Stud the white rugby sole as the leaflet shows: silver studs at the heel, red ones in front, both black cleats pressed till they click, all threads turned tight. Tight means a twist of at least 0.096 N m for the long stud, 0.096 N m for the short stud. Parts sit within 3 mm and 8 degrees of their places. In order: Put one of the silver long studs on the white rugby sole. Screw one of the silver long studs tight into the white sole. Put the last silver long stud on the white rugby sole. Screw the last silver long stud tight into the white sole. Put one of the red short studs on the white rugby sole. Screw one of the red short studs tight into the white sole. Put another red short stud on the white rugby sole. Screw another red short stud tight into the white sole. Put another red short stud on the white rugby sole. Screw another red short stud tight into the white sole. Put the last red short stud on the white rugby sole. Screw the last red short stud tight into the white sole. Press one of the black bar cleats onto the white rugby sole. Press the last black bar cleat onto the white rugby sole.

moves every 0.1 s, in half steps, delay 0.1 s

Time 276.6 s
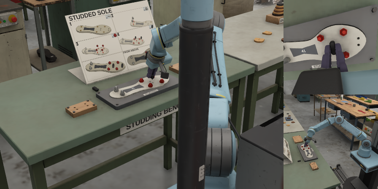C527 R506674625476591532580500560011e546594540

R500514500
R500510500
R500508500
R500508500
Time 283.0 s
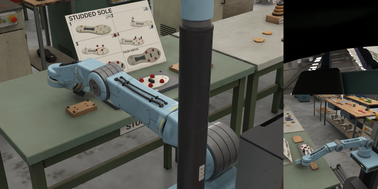C527 R455683615562559552436500577050e473632527

hold
hold
R500502500
R502498500500500498492
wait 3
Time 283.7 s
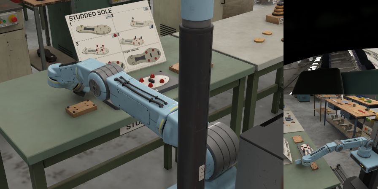C527 R455683615563559552436500577042e472632527

R498500500500500502460
hold
hold
hold
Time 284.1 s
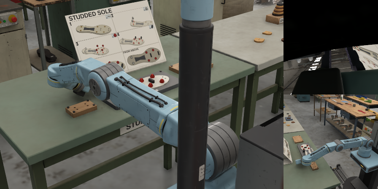C527 R455683615562559552436500577031e473632527

hold
hold
hold
hold
R500492500
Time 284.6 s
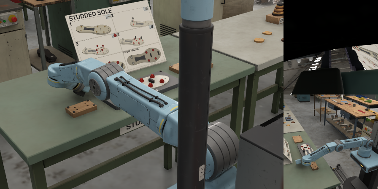C527 R455683615562559552436500577031e473632527

R502484500500502500500
R502474500504506504500
R504466502511510509500
R514458503518520520500
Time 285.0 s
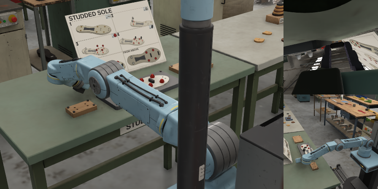C527 R455678615562559551440495579031e473628527

R529456507527530529500
R546460514536542539500
R558468518545552548500
R566478522547558552500e535448507
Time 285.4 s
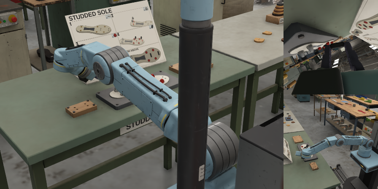C527 R464669618560563549473458587031e479615528

R571488523550562553500e529458505
R573494525549564551500
R575498527552568553500
R577500530552570553500
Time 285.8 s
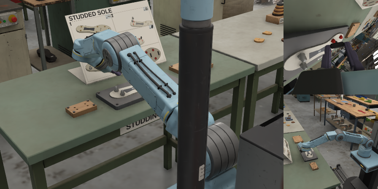C527 R478667623557568546527432568031e484609530

R577500530549572551500
R579498530547574552500
R579498530547572550500
R579500530547574550500
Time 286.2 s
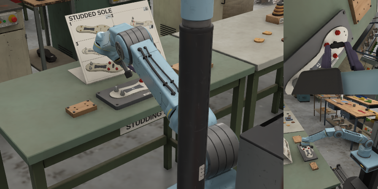C527 R496667629554573542577437511031e494606534

R577504530545576548500
R571506527543574544500
R563510524540572542500
R548512517534560535500
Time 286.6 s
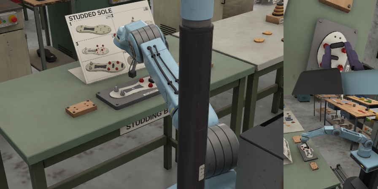C527 R514668636549579537578479441031e505607540

R536516515525548528500
R521518508516532519500
R508516503511520511500
R500508500
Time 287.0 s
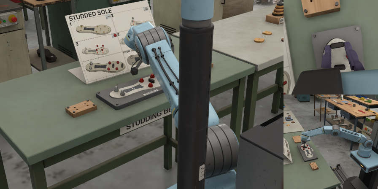C527 R519672638547581536561500420031e508609542

hold
R500500500500500500500
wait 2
R500504500500502500500
R500508498
R498510500
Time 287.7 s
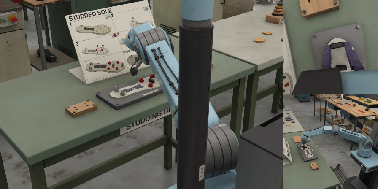C527 R519673638547581535559501419031e507610542

R498510500
R500512500
R500512500
R500510500
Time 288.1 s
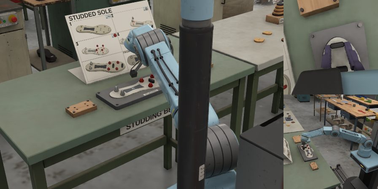C527 R519675638547581535559501419031e507611542

R500508500
R500506500
R500506500
R500506500
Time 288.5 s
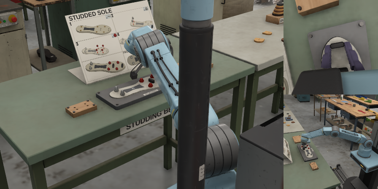C527 R519677638547581535559501419031e507612542

hold
R500502500
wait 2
R500506500
R500510500
R500514500
R500518500
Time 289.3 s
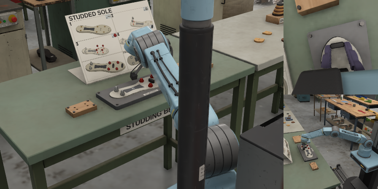C527 R519677638547580536559501419031e507612543

R500522500
R500526500
hold
hold
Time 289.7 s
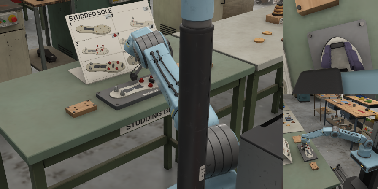C527 R519678638548580536559501420031e506613543

R500520500
R500512500
R500506500
R500502500498500502510
R500500500
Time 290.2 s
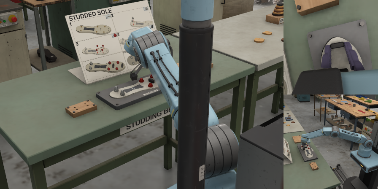C527 R519678638547581535559500420034e507613543

hold
hold
hold
R498496502
R496494504
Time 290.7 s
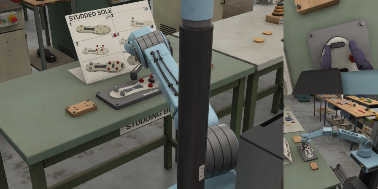C527 R519678638547581535559501420041e507613543

R496496504
hold
hold
R500490500
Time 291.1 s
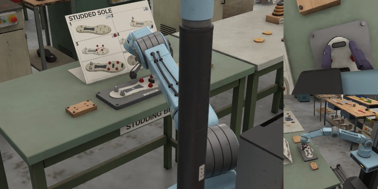C527 R518677639547581535559501419041e507614543

R500476500
R500458496501500506500
R499446492501498514503
R500436482500496524500e540422478
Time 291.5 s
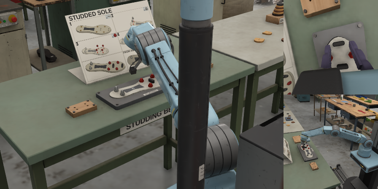C527 R518670638544582536559503420041e508610542

R499430472499492534508
R498428462502492538500
R497434454502492538507
R497446452502492538500
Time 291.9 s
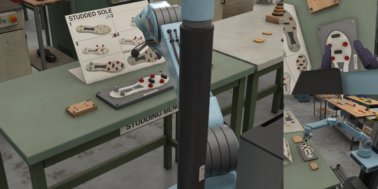C527 R517654630517591539561521423057e521585533

R500456456502492536500
R499470468501494528500
R500484480500496518500
R499494490499498510500
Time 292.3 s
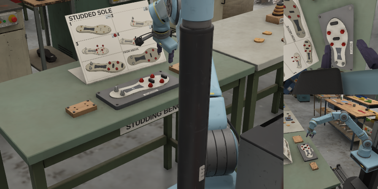C527 R517646623496591541558535426057e532574525

hold
hold
hold
hold
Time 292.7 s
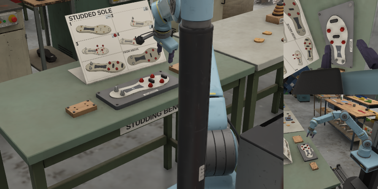C527 R517646622495591540558536426057e533574525

hold
hold
hold
hold
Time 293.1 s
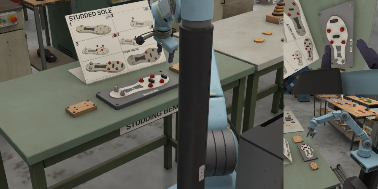C527 R517646622495591540558536426057e533574525

hold
hold
hold
hold
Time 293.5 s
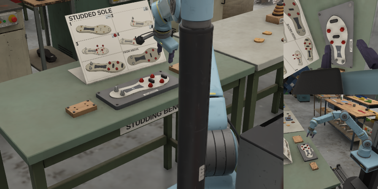C527 R517646622495591540558536426057e533574525

done
